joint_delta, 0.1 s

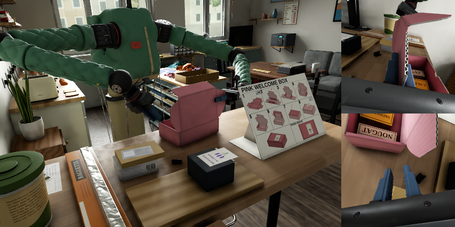R joints 99 74 -115 114 110 -44 100, 693 -355 163, 20 56 -80, 92 18 35, 20. L joints 64 40 -86 95 -9 41 -111, 753 -35 171, -10 -99 0, -99 10 -7, 2. Torso joints 844. Base. Camera 1419 -915 526, -70 62 -36, 68 73 -5

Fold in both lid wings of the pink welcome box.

R468459540396657459506527 L498500502500503502499498 B500500499
